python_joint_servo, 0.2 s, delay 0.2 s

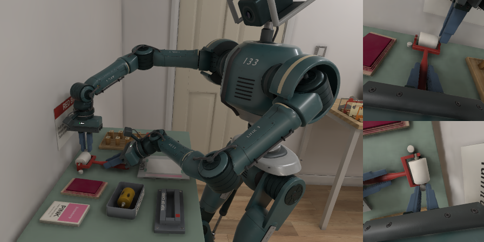R joints 90 27 -112 63 -79 70 -31, 578 -209 54, 0 1 -100, 91 -42 -1, 12. L joints 51 4 -90 84 -6 -59 -102, 511 -136 20, 78 -36 -51, -42 -91 -1, 18. Torso joints 431. Base. Camera 615 698 520, -38 -85 -37, -92 38 7
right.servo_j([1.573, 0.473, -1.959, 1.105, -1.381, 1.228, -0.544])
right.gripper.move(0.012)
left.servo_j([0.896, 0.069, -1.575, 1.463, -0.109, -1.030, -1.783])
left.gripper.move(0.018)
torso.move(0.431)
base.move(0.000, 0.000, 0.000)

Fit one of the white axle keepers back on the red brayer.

right.servo_j([1.541, 0.462, -1.961, 1.078, -1.388, 1.206, -0.556])
right.gripper.move(0.000)
left.servo_j([0.894, 0.067, -1.576, 1.451, -0.109, -1.020, -1.780])
left.gripper.move(0.000)
